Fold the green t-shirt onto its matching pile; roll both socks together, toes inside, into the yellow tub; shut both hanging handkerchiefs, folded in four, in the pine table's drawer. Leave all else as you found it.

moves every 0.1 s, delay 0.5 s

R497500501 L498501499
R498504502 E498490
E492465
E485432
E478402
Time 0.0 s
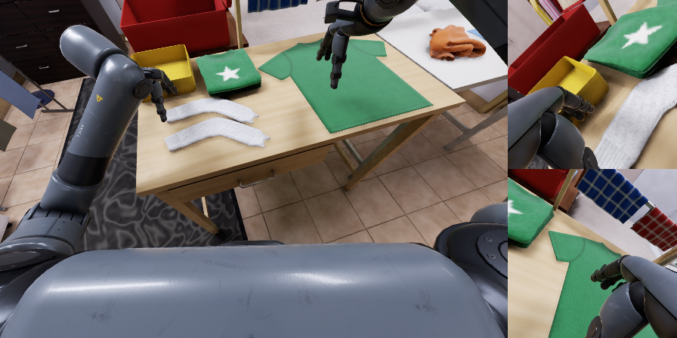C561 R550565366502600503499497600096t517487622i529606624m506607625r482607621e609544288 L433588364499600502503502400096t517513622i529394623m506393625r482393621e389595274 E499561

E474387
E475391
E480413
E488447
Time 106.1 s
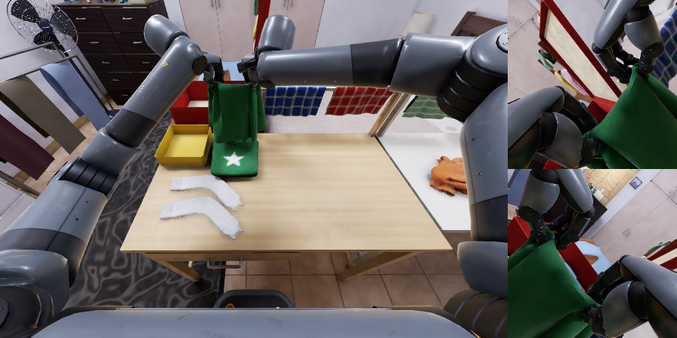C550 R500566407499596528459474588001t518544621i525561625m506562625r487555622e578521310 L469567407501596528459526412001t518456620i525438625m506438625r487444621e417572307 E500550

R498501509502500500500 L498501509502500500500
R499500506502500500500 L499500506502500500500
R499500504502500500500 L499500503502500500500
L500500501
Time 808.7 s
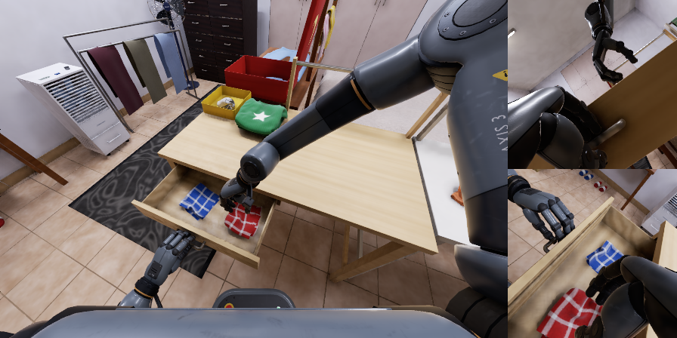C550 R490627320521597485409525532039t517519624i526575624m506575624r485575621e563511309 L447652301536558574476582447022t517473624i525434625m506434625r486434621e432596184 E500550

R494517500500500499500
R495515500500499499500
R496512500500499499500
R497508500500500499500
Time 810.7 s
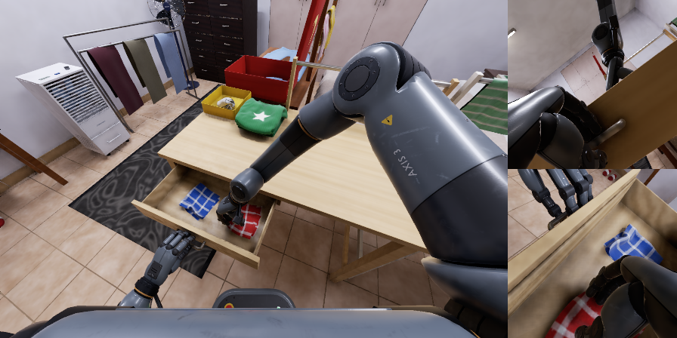C550 R484652319526595484410530530039t517519624i526575624m506575624r485575621e546527315 L447652301536558574476582447022t517473624i525434625m506434625r486434621e432596184 E500550

R501502499i500501501
Rm500501501
R501501500
R501498500
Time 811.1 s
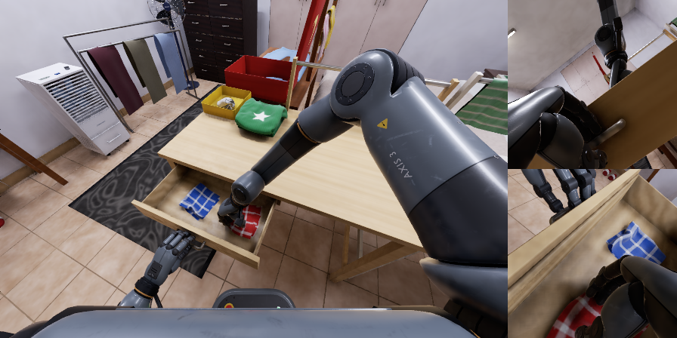C550 R485654319526595484410530530039t517519624i526574624m506575624r485575621e545529315 L447652301536558574476582448022t517473624i525434625m506434625r486434621e432596184 E500550

R500495500i500502500
R500491500i500502500
R500487500i500501500
R500485501i500499500
R499486501i500499500
R499488501
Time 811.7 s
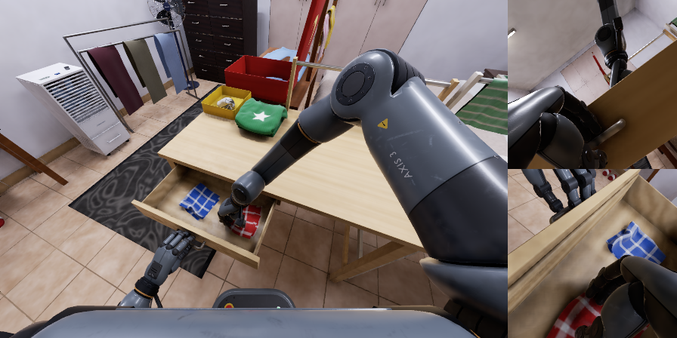C550 R485653319526595484410530530039t517519624i526574625m506575625r485575621e546529315 L447652301536558574476582448022t517473624i525434625m506434625r486434621e432596184 E500550

R500491501
R499495504
R499497507
R499499510501500499500
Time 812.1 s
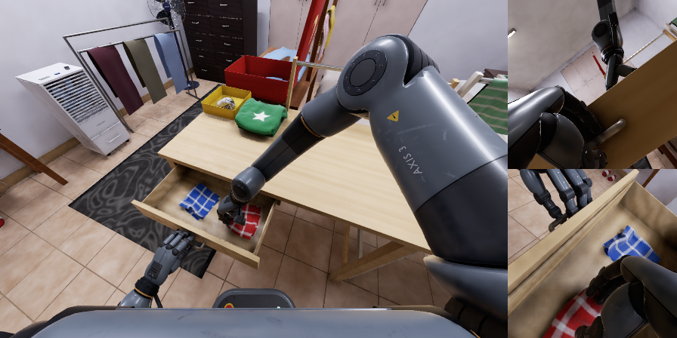C550 R485648319526595484410530530040t517519624i526576625m506575625r485575621e547525314 L447652301536557574476582448022t517473624i525434625m506434625r486434621e432596184 E500550

R499499513
R498499516
R498499517501501500500
R499499516
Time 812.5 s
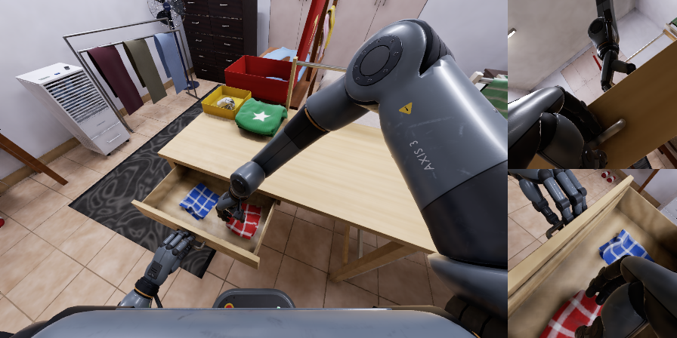C550 R485644320526595484410530530040t517519624i526575625m506575625r485575621e548522314 L447652301536557574476582448022t517473624i525434625m506434625r486434621e432596184 E500550

R499499514501500500500
R499499510
R499500507501500500500
R500500504
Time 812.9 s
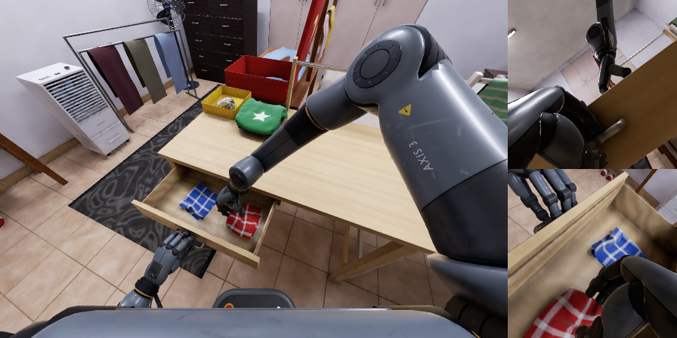C550 R484644326527595485410531531040t517519624i526575625m506575625r485575621e549524314 L447652301536557574477582448022t517473624i525434625m506434625r486434621e432596184 E500550

hold
hold
R500500500
hold
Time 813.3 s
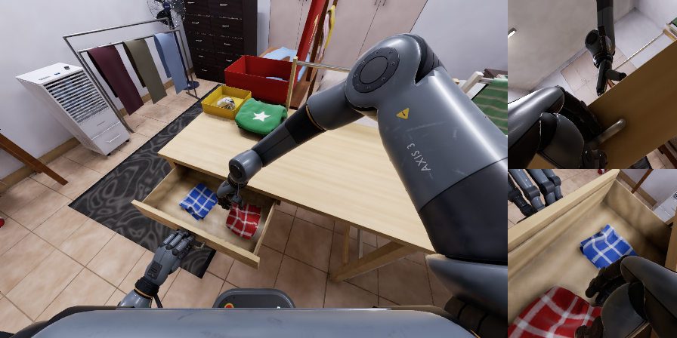C550 R484643332527595486410530532040t517519624i526575625m506575625r485575621e550526315 L447652301536558574476582447022t517473624i525434625m506434625r486434621e432596183 E500550

R500501500
R501503501
R502506502
R502507502
R502507501
R502507500
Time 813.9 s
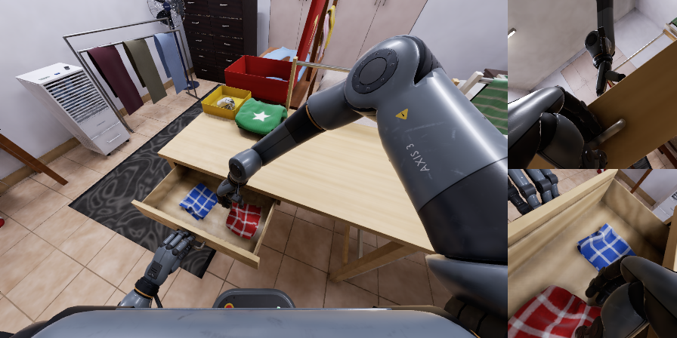C550 R484643333527595486410530532040t517519624i526575625m506575625r485575621e550526315 L447652301536558574476582447022t517473624i525434625m506434625r486434621e432596183 E500550

R502506500
R502506499
R503506499
R503506498
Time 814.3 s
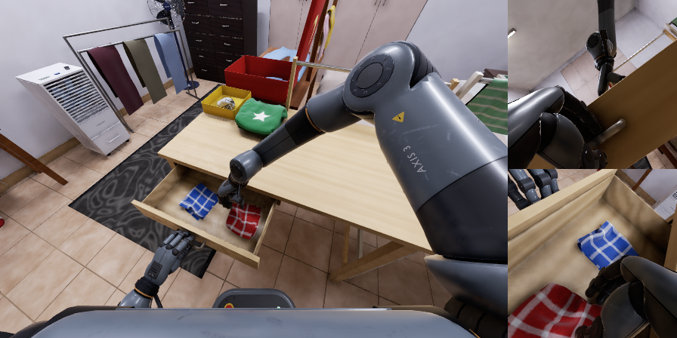C550 R484646333527595486410530532040t517519624i526575625m506575625r485575621e550528315 L447652301536558574476582447022t517473624i525434625m506434625r486434621e432596183 E500550

R503506498
R504506498
R504505499
R504505499
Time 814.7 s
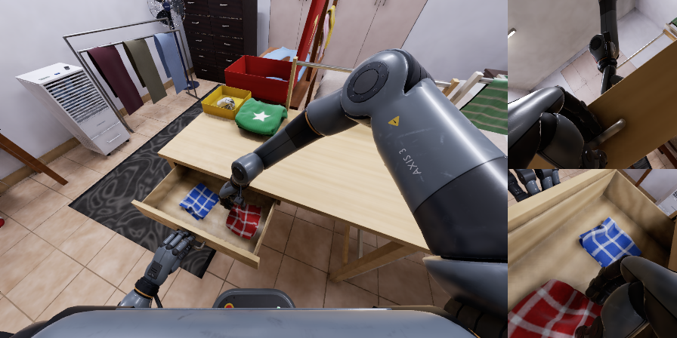C550 R485648333527595486410530532040t517519624i526575625m506575625r485575621e550530316 L447652301536558574476582447022t517473624i525434625m506434625r486434621e432596183 E500550

R504505498
R504504498
R503504498
R502503499
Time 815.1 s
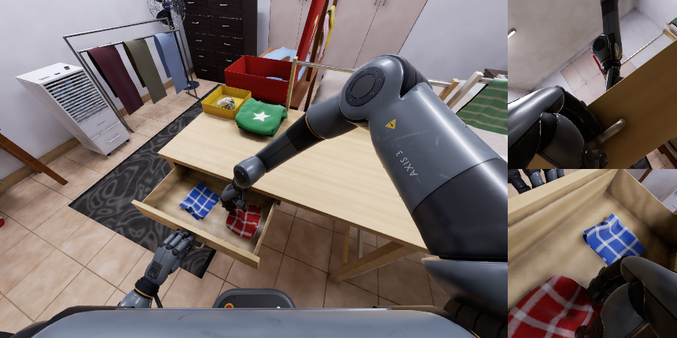C550 R487651333527595486410530532040t517519624i526575625m506575625r485575621e550532316 L447652301536558574476582447022t517473624i525434625m506434625r486434621e432596183 E500550

R502502499m500500499
hold
R501501500
hold
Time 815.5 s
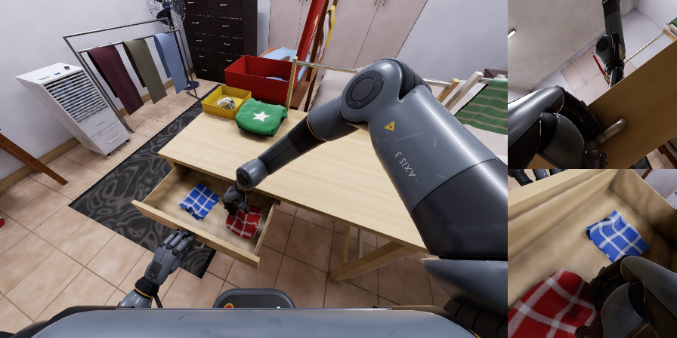C550 R488653332527595486410530532040t517519624i526575625m506575625r485575621e551533316 L447652301536558574476582447022t517473624i525434625m506434625r486434621e432596183 E500550

hold
hold
R500498500m500500501
R500495500
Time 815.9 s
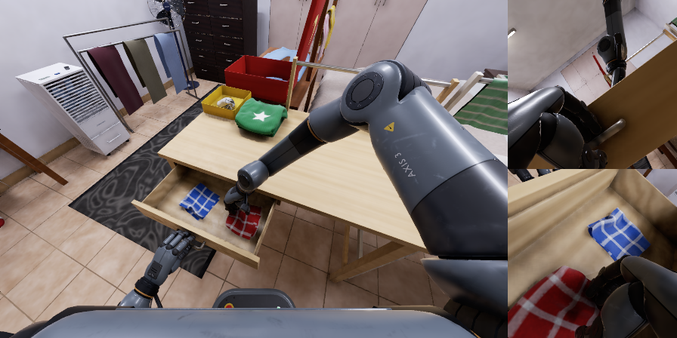C550 R489654332527595486410530532039t517519624i526575625m506575624r485575621e551533317 L447652301536558574476582447022t517473624i525434625m506434625r486434621e432596184 E500550

R500492500
R500489499500500501500
R500487499
R500486500
R500487499
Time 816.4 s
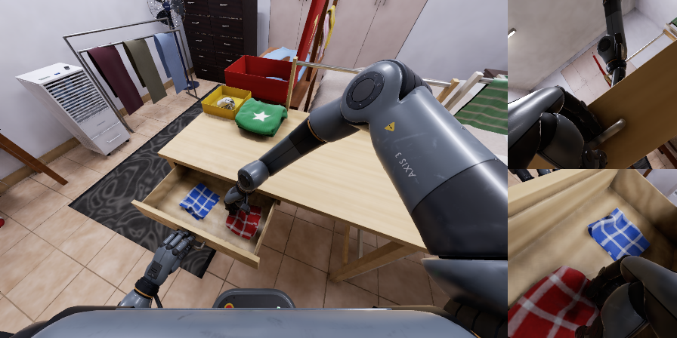C550 R489654332527595487410530532040t517519624i526575625m506575625r485575621e551533317 L447652301536558574476582447022t517473624i525434625m506434625r486434621e432596183 E500550

R500487500501500501500
R501487499501500502500
R502487499500501502500m500499500
R504486498500501503500
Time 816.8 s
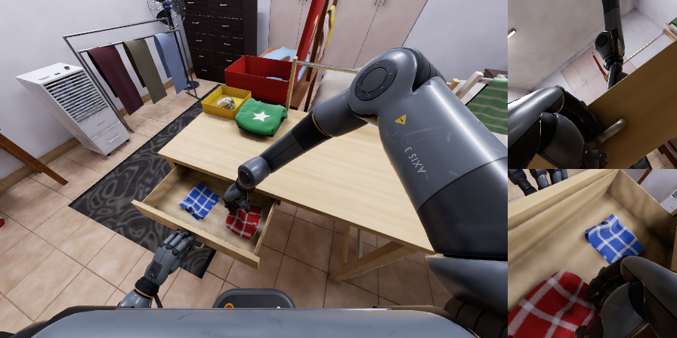C550 R489650332526596487410529532040t517519624i526575625m506575625r485575621e553529316 L447652301536558574476582448022t517473624i525434625m506434625r486434621e432596183 E500550

R506485497501501503500t500501500i500499500r500499500
R507485497501501503500
R507485497m500499500
R508486497500500502500
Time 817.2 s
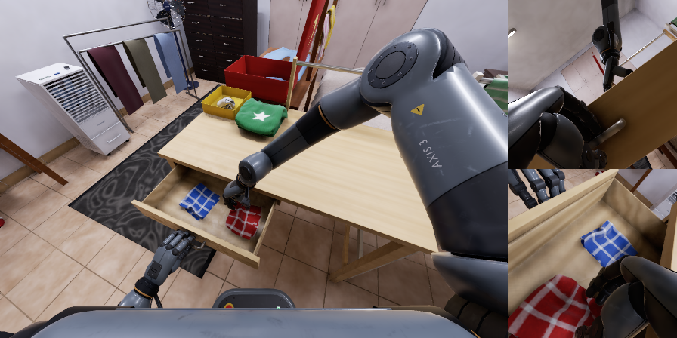C550 R489643331524596488409527532039t517519624i526575625m506575625r485575621e555524315 L447652301536557574477582448022t517473624i525434625m506434625r486434621e432596184 E500550

R508486497500501503500t500501500i500499500
R508486496500501503500
R508488496501501503500m500499500r500499500
R507490497501501503500
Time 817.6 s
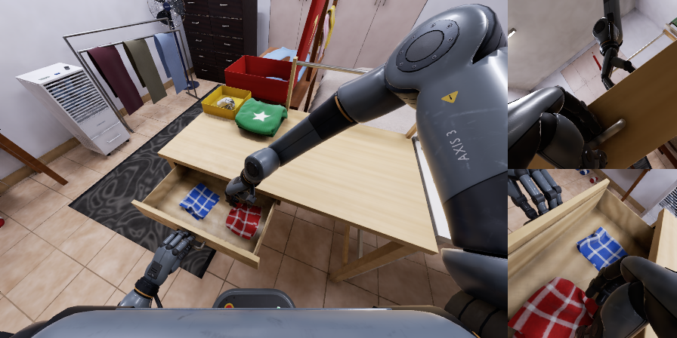C550 R492637330520597489409523534038t517519624i526574625m506574625r485574621e560519313 L447652301536557574477582448022t517473624i525434625m506434625r486434621e432596184 E500550

R506491498500500503500t500501500i500499500
R505494498500500503500
R503497499500501502500
R501498499
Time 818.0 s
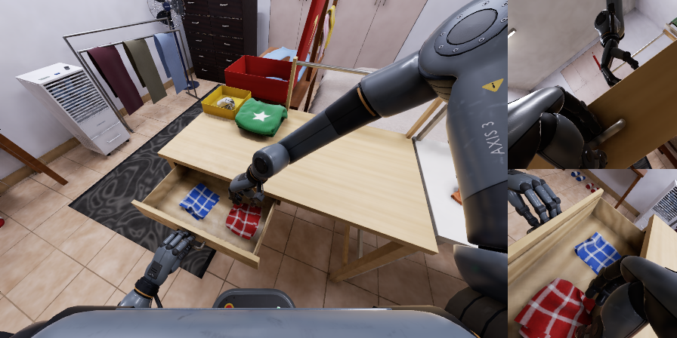C550 R495631329516598489408519535037t517520624i526573625m506573625r485574621e567515310 L447652301536557574476582448022t517473624i525434625m506434625r486434621e432596183 E500550

hold
R500500500
hold
Ri500501500
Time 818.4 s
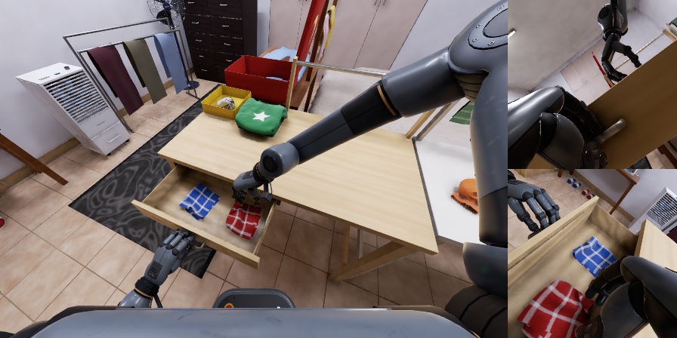C550 R497627328511599490408514536035t517521624i526572625m506573625r485573621e573514308 L447652301536558574476582448022t517473624i525434625m506434625r486434621e432596183 E500550

R500502500500499499500
R499505500500499497500t500499500m500501500
R499509500499499496500
R499512501499499496500i500501500r500501500
R499515501499500497500
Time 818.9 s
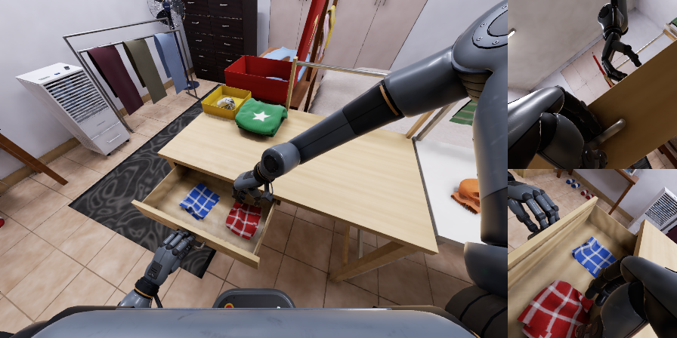C550 R497627328511599490408514536035t517521624i526572625m506573625r485573621e574514308 L447652301536558574476582447022t517473624i525434625m506434625r486434621e432596183 E500550

R499517500499500497500t500499500m500501500
R499518500499499496500
R499519501499499496500r500501500
R499519501500499497500
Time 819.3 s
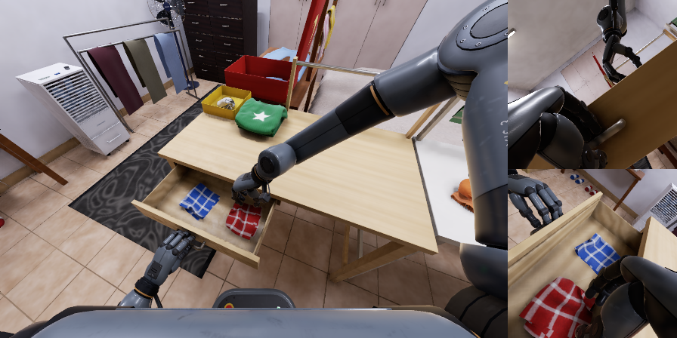C550 R497630328515598489408518535036t517520624i526573625m506573625r485573621e571514309 L447652301536558574476582448022t517473624i525434625m506434625r486434621e432596184 E500550

R499518501500499497500t500499500i500501500m500501500
R499516500499499496500
R499515500499499496500
R499513501
